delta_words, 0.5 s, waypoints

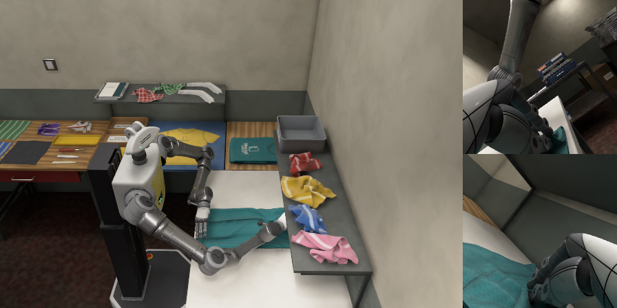R 325 1447 1304, 43 80 42, 57 -60 56, 0, tips 17 45 136, 26 57 136, 7 54 136, -11 51 132. L -163 1451 1204, -1 80 -61, 1 61 80, 0, tips 17 -42 135, 26 -56 136, 6 -54 136, -11 -51 132. Base. Camera 1485, 0 61 80, 100 0 0

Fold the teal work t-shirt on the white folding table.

R right 1 down 2 away 1 tipaway 0t505537482i494479490m499489494r500500500 L down 2 away 3 tipnear 1t504466483i494521490m500511494r500500500 B500500500
